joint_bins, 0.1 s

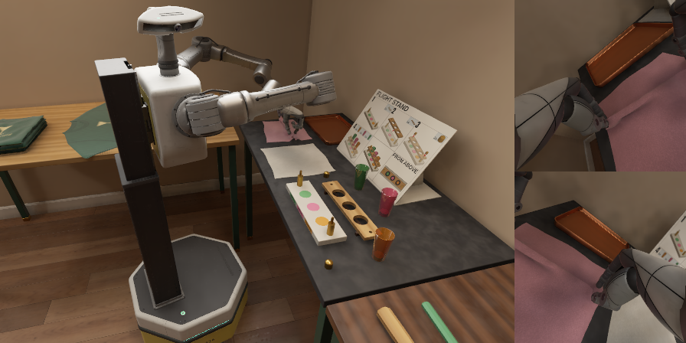R joints 94 25 -97 111 56 -88 128, 598 64 40, 0 0 -100, 96 -29 0, 3, tips 16 36 134, 17 64 135, 6 47 81, -11 43 72. L joints 77 72 -83 98 -107 43 -144, 657 259 45, 0 0 -100, -96 28 0, 0, tips 17 -40 135, 19 -50 134, 7 -48 68, -11 -47 60. Torso joints 632. Base. Camera -162 -1050 670, 39 75 -54, 89 -46 0

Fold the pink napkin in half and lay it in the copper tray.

127 127 128 128 127 128 129 17 128 127 128 128 129 128 128 128 128 128 128 128 128 128 128 128 128 128 128 0 128 128 128 128 128 128 128 128 128 128 128 128 128 128 128 128
